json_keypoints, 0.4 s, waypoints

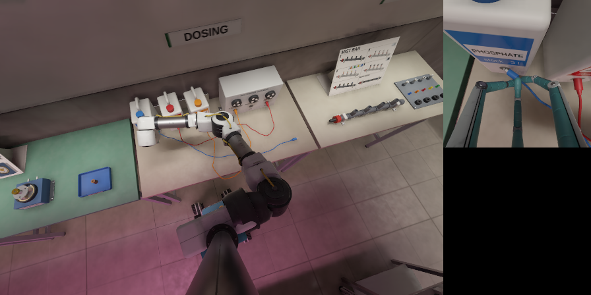R 634 158 62, 52 0 -86, -43 -86 -26, 9, tips 0 -4 198, 14 8 202, 13 -5 185. Base. Camera 32 -29 1079, 33 -14 -93, -39 -92 0
{"arm": {"points": [572.1, 158.7, 165.2, 640.4, 170.9, 66.2, 627.7, 145.5, 58.7], "thumb": [0.0, -3.5, 197.8], "index": [14.0, 7.7, 201.8], "middle": [12.6, -5.4, 185.3]}, "base": [0.0, 0.0, 0.000]}

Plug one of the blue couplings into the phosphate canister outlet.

{"arm": {"points": [553.0, 167.0, 165.1, 621.1, 176.8, 66.1, 611.0, 156.5, 59.9], "thumb": [0.0, -6.1, 199.8], "index": [1.7, 3.0, 198.0], "middle": [11.3, -6.5, 186.0]}, "base": [0.3, 0.5, 0.000]}
